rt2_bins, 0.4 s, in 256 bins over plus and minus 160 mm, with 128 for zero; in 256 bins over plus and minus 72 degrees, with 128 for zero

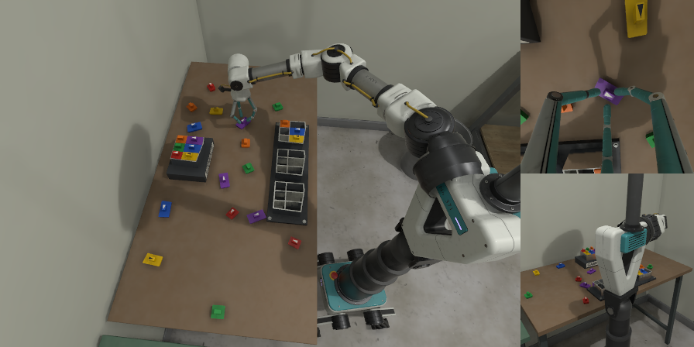R 477 -708 904, -1 1 -100, -73 -68 0, 31, tips 0 -22 199, 19 11 199, -19 11 199. Base. Camera 503 196 1946, -6 -50 -86, -99 12 0

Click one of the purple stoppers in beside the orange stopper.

0 128 127 120 128 128 128 209 128 128 128 128 128 128 128 128 128 128 128 128
